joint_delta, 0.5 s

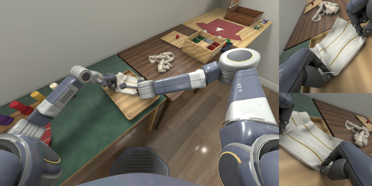R joints 16 89 -112 102 41 -69 111, 481 4 20, 5 13 -99, 100 -8 4, 0, tips 14 39 125, 17 52 126, 7 45 63, -10 43 56, -22 42 50. L joints 57 55 -80 95 64 -63 -2, 518 161 20, -4 -12 -99, -83 55 -3, 0, tips 16 -38 125, 17 -52 126, 7 -45 63, -10 -43 56, -22 -41 51. Torso joints 465. Base. Head 0 55. Camera 105 1 556, 57 0 -82, 0 -100 0

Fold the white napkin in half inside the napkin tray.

R507538534519547482479500t503522491i504479491m500500500r500500500l500500500 L491538522519525471528501t502478492i503520491m500501501r500499500l500500500 T496 B500500500
